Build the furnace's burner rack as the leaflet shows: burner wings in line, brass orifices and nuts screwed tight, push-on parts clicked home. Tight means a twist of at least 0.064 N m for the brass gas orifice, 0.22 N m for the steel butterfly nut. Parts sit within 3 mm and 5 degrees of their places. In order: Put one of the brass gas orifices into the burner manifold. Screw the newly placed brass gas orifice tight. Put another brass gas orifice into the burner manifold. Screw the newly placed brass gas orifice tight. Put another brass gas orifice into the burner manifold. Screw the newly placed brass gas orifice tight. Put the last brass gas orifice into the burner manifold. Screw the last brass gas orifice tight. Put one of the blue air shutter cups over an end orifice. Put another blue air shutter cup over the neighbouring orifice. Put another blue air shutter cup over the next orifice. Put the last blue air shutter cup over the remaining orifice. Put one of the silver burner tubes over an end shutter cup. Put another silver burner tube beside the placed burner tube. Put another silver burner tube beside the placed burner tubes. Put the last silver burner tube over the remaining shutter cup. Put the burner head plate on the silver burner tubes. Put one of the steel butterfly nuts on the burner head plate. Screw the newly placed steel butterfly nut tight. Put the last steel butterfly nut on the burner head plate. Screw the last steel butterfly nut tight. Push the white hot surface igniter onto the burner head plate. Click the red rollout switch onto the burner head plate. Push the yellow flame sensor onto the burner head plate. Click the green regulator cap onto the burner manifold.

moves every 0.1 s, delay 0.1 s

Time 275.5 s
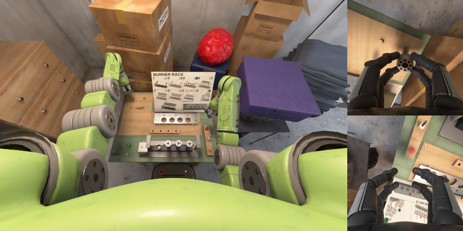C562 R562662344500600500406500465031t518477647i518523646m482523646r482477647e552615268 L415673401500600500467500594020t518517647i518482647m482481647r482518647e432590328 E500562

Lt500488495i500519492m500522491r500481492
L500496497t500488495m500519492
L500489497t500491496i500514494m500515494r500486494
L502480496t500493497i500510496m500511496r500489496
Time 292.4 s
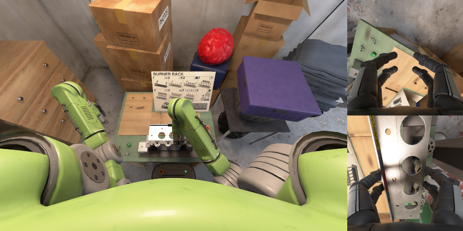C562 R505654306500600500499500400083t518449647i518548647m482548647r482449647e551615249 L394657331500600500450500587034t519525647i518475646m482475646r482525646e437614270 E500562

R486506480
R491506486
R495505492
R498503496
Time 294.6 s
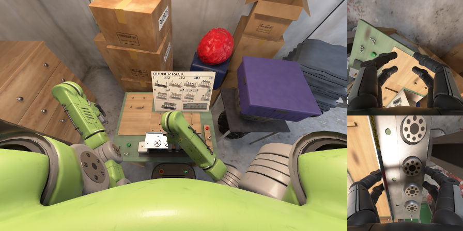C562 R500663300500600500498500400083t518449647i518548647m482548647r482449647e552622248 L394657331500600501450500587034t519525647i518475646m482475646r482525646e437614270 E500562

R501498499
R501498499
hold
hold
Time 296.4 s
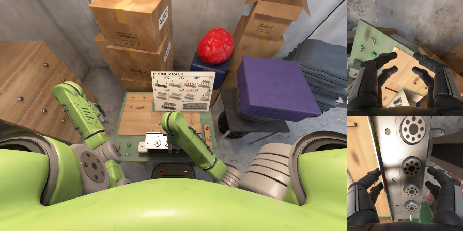C562 R500663300500600500498500400098t518443647i518556647m482556647r482442647e553622248 L394657331500600501450500587034t519525647i518475646m482475646r482525646e437614270 E500562

R501491499
R501485499
R500479500
R500481499
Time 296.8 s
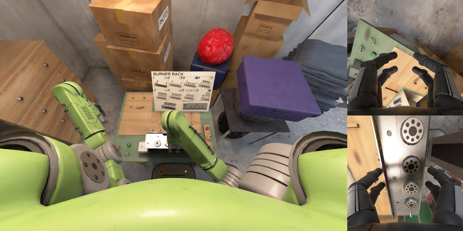C562 R500658300500600500498500400098t518443647i518556647m482556647r482443647e552618248 L394657331500600501450500587034t519525647i518475646m482475646r482525646e437614270 E500562

R501487499
R501493499
R501497499
hold
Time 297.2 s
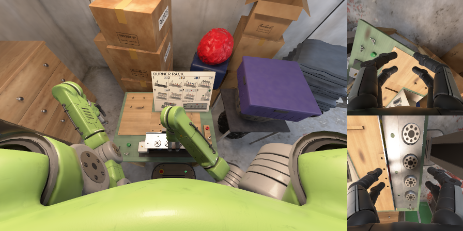C562 R500653300500600500498500400098t518443647i518556647m482556647r482443647e552616249 L394657331500600501450500587034t519525647i518475646m482475646r482525646e437614270 E500562

hold
B498500500
B490498500
B477494499
B463490499
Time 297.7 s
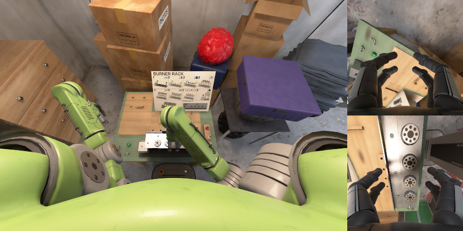C562 R501654299500600499498499400098t518443647i518556647m482556647r482443647e553615244 L394657330500600500450500587034t519525647i518475646m482475646r482525646e438613266 E500562

B452488499
B446487498
B444486498
B447487498
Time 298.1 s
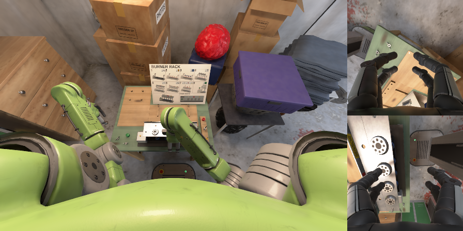C562 R501653300500600500498500400098t518443647i518556647m482556647r482443647e553616245 L394656330500600501450499587034t519525647i518475646m482475646r482525646e438614267 E500562

B455489499
R499501505 B466492499
B479495499
hold
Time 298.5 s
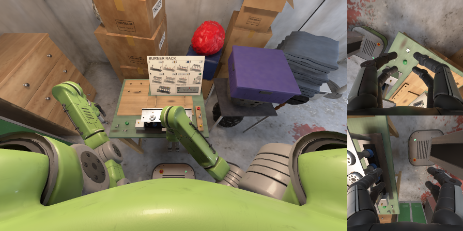C562 R500653301500600500498500400098t518443647i518556647m482556647r482443647e551616250 L393656332500600501450499587034t519525647i518475646m482475646r482525646e437614272 E500562

hold
R506502508500503500500 L501505503500493500500t500498500i500500501m500501500r500499500 B500500500
R515502511500506500500 L503507501500483500500t500495500i500504501m500505500r500495500
R527502513500511500500 L507509498500471500500t500495500
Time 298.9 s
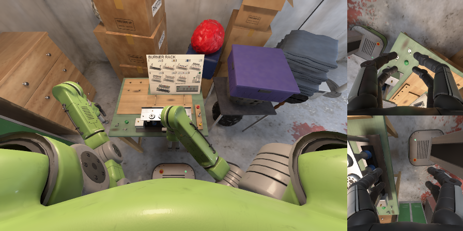C562 R503654301500600500495500400098t518443647i518556647m482556647r482443647e553616247 L394658330500600501444500583033t519524647i518475647m482476646r482525646e438615268 E500562

R537502518500515500500 L510512497500462500500t500495500i500506500m500505500r500495500
R542504524500517500500 L511516498500456500500t500498499i500503499m500502499r500498499
R543505528501518499500 L511518500500453500500t500494498i500509497m500508498r500492498
R543505529501518499500 L510519501500453499500t500499500i500502500m500501500r500499500
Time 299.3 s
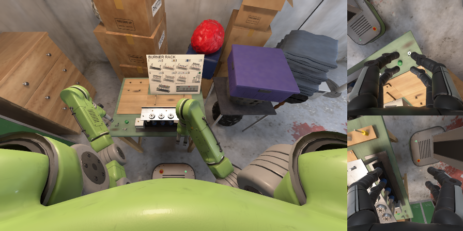C562 R518655312499600499473499404098t518443647i518556647m482556647r482443647e551617248 L398664332500600501407499537022t519518646i518481646m482481646r482519646e439623270 E500562

R543505528500519499500 L510519501500453499500t500496499i500507498m500506499r500494499
R543504528500519499500 L511518501500452500500t500502501i500497501m500498501r500502501
R544504527501518499500 L511518500500452500500m500498501
R544504527501518499500 L510517499500453500500
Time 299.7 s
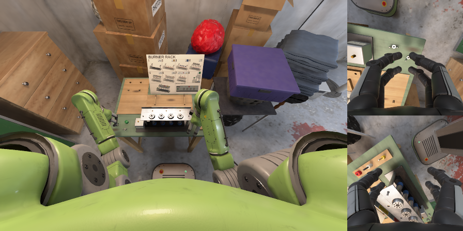C562 R537657324499600499447499415098t518443647i518556647m482556647r482443647e549618253 L402673332500600500406500466016t519516646i518485646m482484646r482516646e441631267 E500562

R544504527501518499500e501500523 L510517499500453500500e502509498
R544504528501518499500e501498512 L511518500500452500500e504511496
R543504528501519499500e506499528 L511518500500452500500e503507498
R543504528500519499500 L510516499500455500500
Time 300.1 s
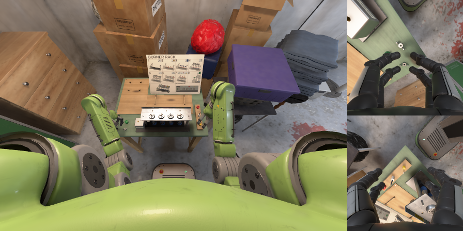C562 R556659336499600500426499433098t518443647i518556647m482556647r482443647e551617264 L407680332500600499452499412020t519518646i518482646m482482646r482518646e443635266 E500562

R543503528501518499500 L509515499501460500500
R541504526501517499500 L506511500501470500500
R537503523501515499500 L504507499500480500500
R528501517501512499500 L503504499500488500500
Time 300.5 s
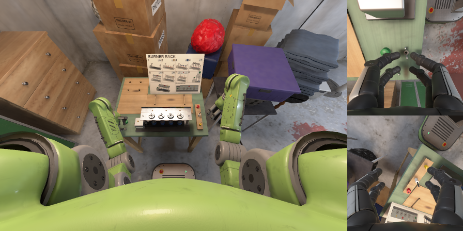C562 R574661347499600499411498455098t518443647i518556647m482556647r482443647e557617277 L410686332500600500503500400020t519518646i518482646m482482646r482518646e444637264 E500562

R518500511501508499500 L502502499500493500500
R510500506501505499500
R505500503
R502499501501501499500
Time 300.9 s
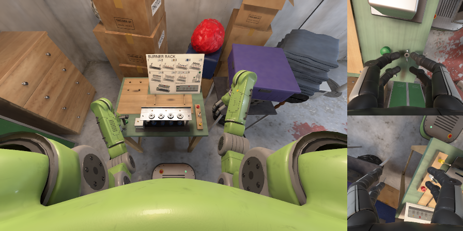C562 R581662352499600499406499465098t518443647i518556647m482556647r482443647e559617281 L410687332500600499513499401020t519518646i518482646m482482646r482518646e444638264 E500562

R501499500
hold
hold
hold
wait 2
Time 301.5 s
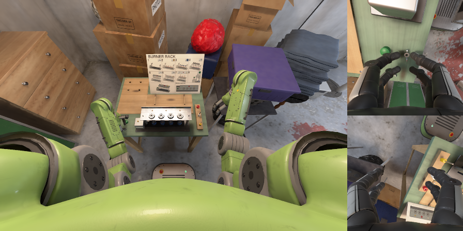C562 R582662352500600500406500466098t518443647i518556647m482556647r482443647e559618281 L410687332500600499513499401020t519518646i518482646m482482646r482518646e444638264 E500562

L499500499
hold
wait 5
L501505497501499500500e502495496
L502511495e503497493
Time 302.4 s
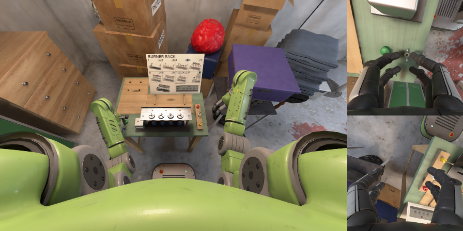C562 R582662352500600500406500465098t518443647i518556647m482556647r482443647e559617281 L410688332500600500513500401020t519518646i518482646m482482646r482518646e444637263 E500562

L502513495501499500500e503502495
L501512497
L500508499
L500505500
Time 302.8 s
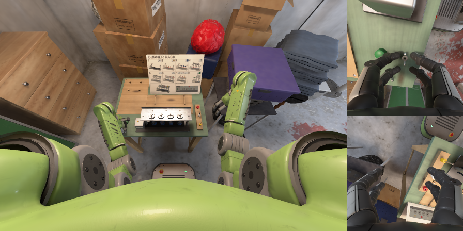C562 R582663353500600500406500465098t518443647i518556647m482556647r482443647e559618281 L411694331500600500514500401020t519518646i518482646m482482646r482518646e445639262 E500562

hold
hold
hold
Lt500495501i500503501
Lt500493500i500504500
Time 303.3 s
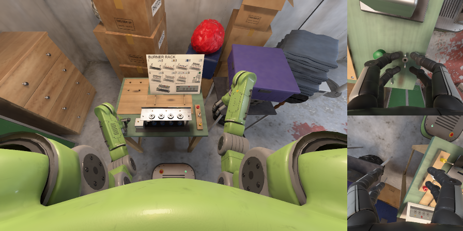C562 R582663352500600500406500465098t518443647i518556647m482556647r482443647e559618281 L411695331500600500514500401020t519518647i518482646m482482646r482518646e445639262 E500562

L500500499t500492499i500505499
Lt500491498i500506499
Li500505499
Li500505499
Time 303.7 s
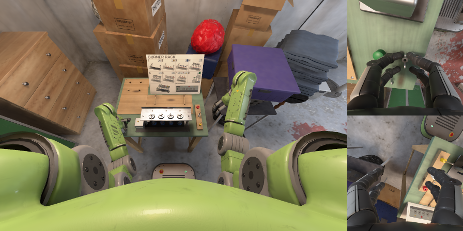C562 R582663352500600500406500466098t518443647i518556647m482556647r482443647e559618281 L411695331500600500514500401003t519507646i518488646m482482646r482518646e445639262 E500562

Lt499498499i500506499
Lt499496498
Li500506498
Lt499495498i500507497
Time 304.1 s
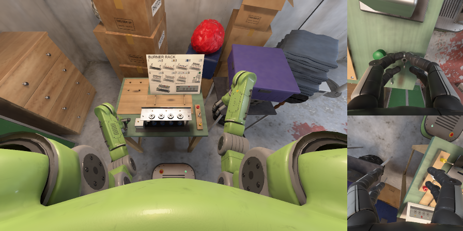C562 R582663352500600500406500466098t518443647i518556647m482556647r482443647e559618281 L411695331500600500514500401000t518506645i518490646m482482646r482518646e445639262 E500562

Lt500495498
Lt500494498i500508496
L500498499t501494498
L500490499
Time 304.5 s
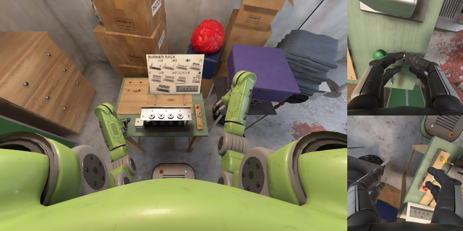C562 R582663352500600500406500466098t518443647i518556647m482556647r482443647e559618281 L411695331500600500514500401000t518505646i518490646m482482646r482518646e445639262 E500562

L501480499
L502466500
L504454501
L508448502
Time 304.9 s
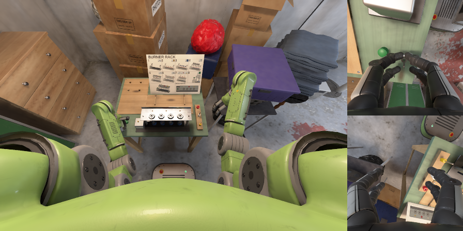C562 R582663352500600500406500466098t518443647i518556647m482556647r482443647e559618281 L411683331500600501514501401000t519505646i518490646m482482646r482518646e445636263 E500562

L513448503
L520450506
L527453508499501499500
L536461510
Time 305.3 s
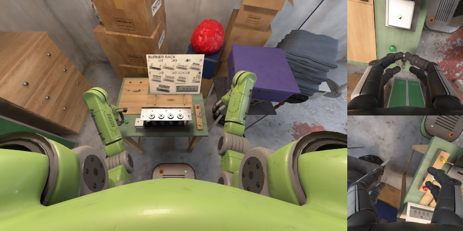C562 R582663352500600500406500466098t518443647i518556647m482556647r482443647e559618281 L418661333500600501514501401000t519505646i518490646m482482646r482518646e445625266 E500562

L544472512
Re500501501 L550483513499501500500e509474503
L552491514e509484507
L553496513500501499500e509493508
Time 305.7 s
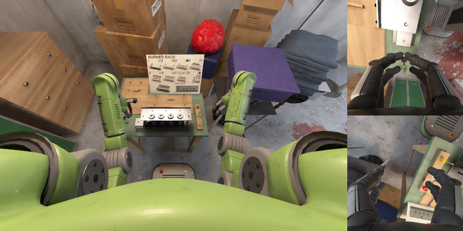C562 R582664353500600500406500466098t518443647i518556647m482556647r482443647e559620281 L438652339499600500512500401000t519505646i518490646m482482646r482518646e449615268 E500562

L554499510e510499510
L554498508501502499500e511500510
Re500501501 L554498505e512497509
L554497502e513497510
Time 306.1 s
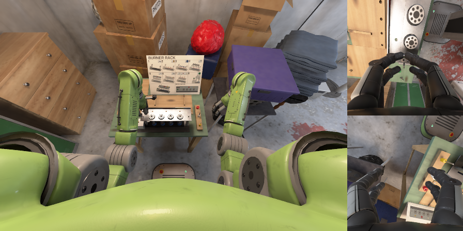C562 R582664352500600500406500466098t518443647i518556647m482556647r482443647e559620281 L462652343499600500510500401000t519505646i518490646m482482646r482518646e454614271 E500562

Re500502501 L555498500500501499500e515496509
L555498497e516497509
L555497495501501499500e517500509
Re500493501 L554498494e520502510
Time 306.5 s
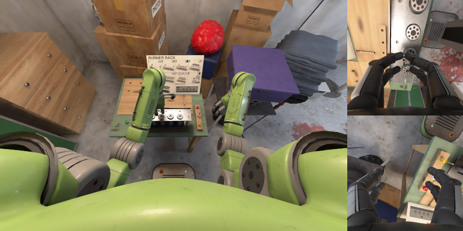C562 R582664352500600500406500466098t518443647i518556647m482556647r482443647e559621281 L486651343499600499509499400000t519505646i518490646m482482646r482518646e461612275 E500562

L554499493500501499500e521500510
L552500492500502498500e522501510
Re500495500 L547503493
L535507495
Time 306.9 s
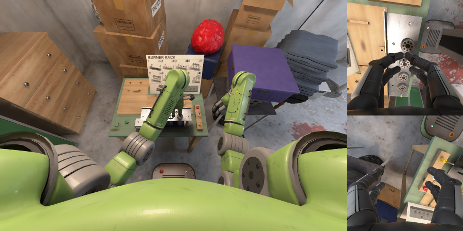C562 R582663352500600500406500466098t518443647i518556647m482556647r482443647e559618281 L509650340499600499507499400000t519505646i518490646m482482646r482518646e470611279 E500562

L521509496
L509509497
L502506499
hold
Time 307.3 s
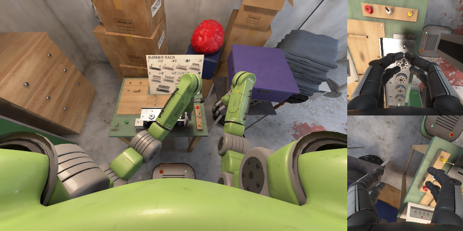C562 R581664352500600500406500466098t518443647i518556647m482556647r482443647e558618280 L517654339500600500507500400000t519505646i518490646m482482646r482518646e473615280 E500562

L499501499
hold
hold
hold
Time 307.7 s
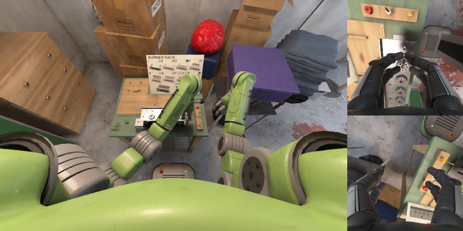C562 R582663352500600500406500466098t518443647i518556647m482556647r482443647e559618281 L518655339500600500507500400000t519505646i518490646m482482646r482518646e473615280 E500562

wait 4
L498499499
hold
hold
hold
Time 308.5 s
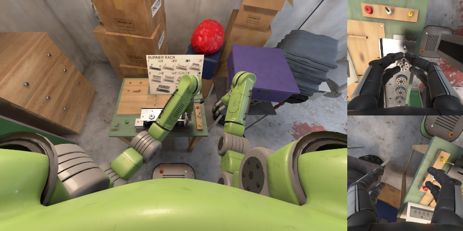C562 R582663352500600500406500466098t518443647i518556647m482556647r482443647e559618280 L517655339500600500507500400000t519505646i518490646m482482646r482518646e473615280 E500562

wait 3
L500500499
L502500499500501500500
L504500499
L505500499
L505500499
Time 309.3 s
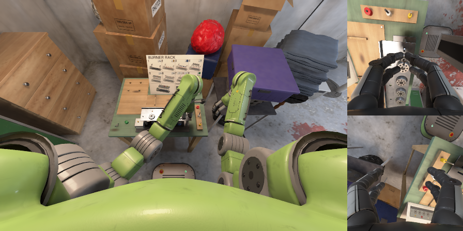C562 R582663352500600500406500466098t518443647i518556647m482556647r482443647e559618280 L519655339500600499506499400000t519505646i518490646m482482646r482518646e474615281 E500562

L504500499
L504501499
L504500500
L504500500
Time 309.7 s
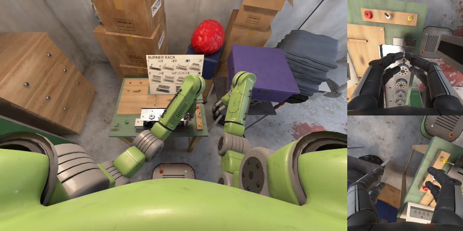C562 R582663352500600500406500466098t518443647i518556647m482556647r482443647e559618281 L522655339500600499506499400000t519505646i518490646m482482646r482518646e475615282 E500562

L503501499
L501503498
L499503499
L498503499
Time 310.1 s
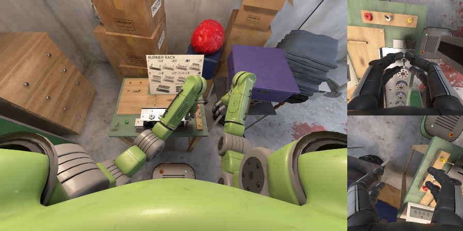C562 R581663352500600500406500466098t518443647i518556647m482556647r482443647e558618280 L523657339500600499506499400000t519505646i518490646m482482646r482518646e476616282 E500562

L499504499
L499505499
L499504499
L499502499
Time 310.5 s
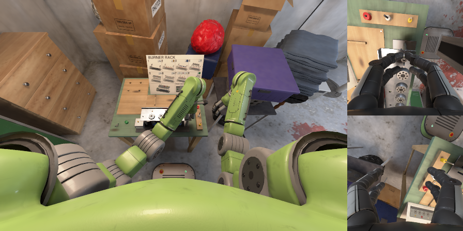C562 R581663352500600500406500466098t518443647i518556647m482556647r482443647e558618280 L523659339500600500506500400000t519505646i518490646m482482646r482518646e475617282 E500562

L499501499
L498501499
hold
L498501499
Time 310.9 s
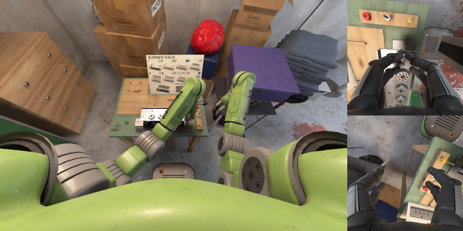C562 R581663352500600500406500466098t518443647i518556647m482556647r482443647e558618281 L523659339500600500506500400000t519505646i518490645m482482646r482518646e475618282 E500562

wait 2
L498501500500525500500
L498501501500549500500
L498501501500557500500t499500499i500505499
L498501501500559500500t499501499
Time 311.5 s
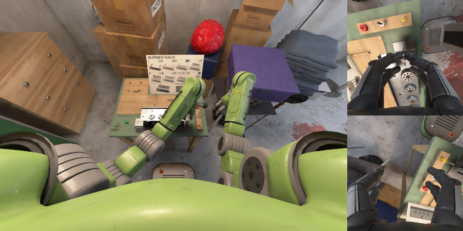C562 R581664352500600500406500466098t518443647i518556647m482556647r482443647e558618280 L522659340500600500461500408000t519504645i518489646m482482646r482518646e475616282 E500562

L499501501500558500500t499501499
L500500501500558500500
Re500501501 L500500500500559500500i500507498e501487501
L501500500500559500500t500499500i500507497
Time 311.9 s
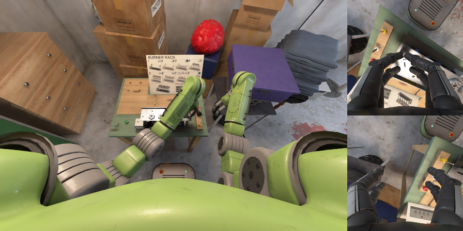C562 R581664352500600500406500466098t518443647i518556647m482556647r482443647e558618280 L523660341500600499404500472001t518506645i518489646m482482646r482518646e475611282 E500562

L501500500501558500500t501498501i500508497
L501500499501558499500t502496500
L501500498500559499500t502495500i500508497
L501500498500559500500
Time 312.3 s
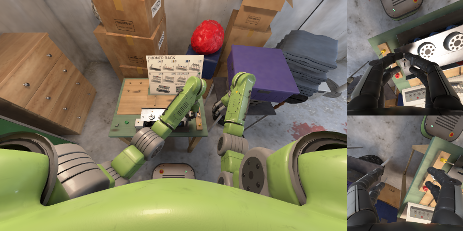C562 R581664352500600500406500466098t518443647i518556647m482556647r482443647e558619281 L524661341500600500417501556000t519505646i518490646m482482646r482518646e475608282 E500562

L501500498500558500500t500496499
L500500497500558500500t498497497i500508497
L500500497501559500500t497498497
L499500497501558499500
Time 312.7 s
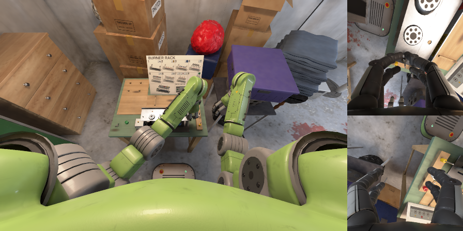C562 R581664352500600500406500466098t518443647i518556647m482556647r482443647e558619281 L525661340500600499491501600000t519505646i518489646m482482646r482518646e476605281 E500562

L499499497500558499500
L499499497500558500500e500498499
L498499497500558500500
L498499497500557499500e498500498
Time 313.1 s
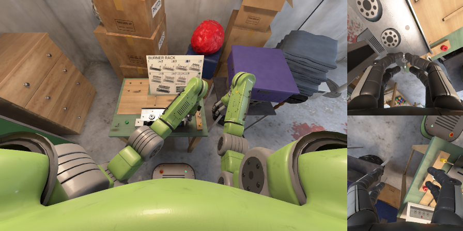C562 R582664353500600500406500465098t518443647i518556647m482556647r482443647e559619281 L525660339500600500571501570000t517505645i518490646m482482646r482518646e476602280 E500562

L498499497500558499500e498503498
L497499497500558500500e499503499
L497499498500558500500e499501499
L497499498500558499500e498503499
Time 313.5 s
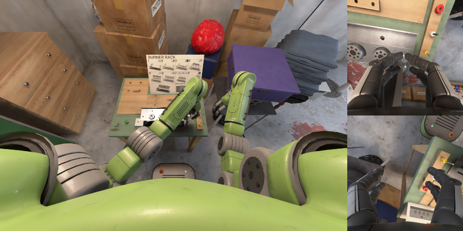C562 R582663352500600500406500465098t518443647i518556647m482556647r482443647e559619281 L524659338500600499599500490000t517505645i518490646m482482646r482518646e475602279 E500562

L497500498500558499500
L497499499500554500500
L498499499500533500500
L499500498500512500500
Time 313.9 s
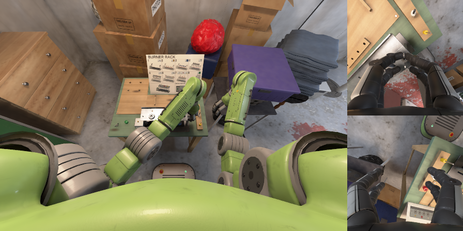C562 R582663352500600500406500465098t518443647i518556647m482556647r482443647e559618281 L523659338500600500562500421000t517505645i518489646m482482646r482518646e474601279 E500562

hold
L499499498
Lt501504501i500499500m500502500r500498500
Lm500505500r500496500
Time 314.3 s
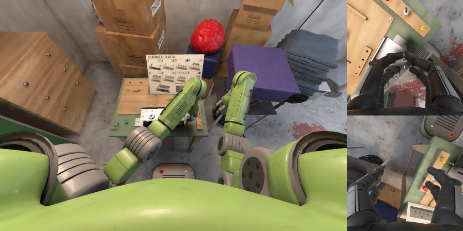C562 R582663352500600500406500466098t518443647i518556647m482556647r482443647e559618281 L523659338500600500558500418001t517506645i518489646m482482646r482518646e474601279 E500562

hold
Lt501502501m500505500r500496500
L499498500t501500500i500503499m500502499r500499499
L500490502t500502500i500501500m500502500r500497500
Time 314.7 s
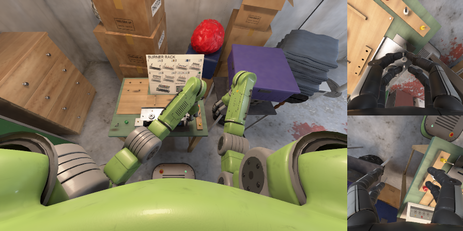C562 R582663352500600500406500466098t518443647i518556647m482556647r482443647e559618281 L523659338500600500558500419006t518509646i518488646m482488646r482513646e474601279 E500562

L501483503500496500500t500502500i500501500
L501487502500476500500
L500495500500454500500
L499499499500445500500
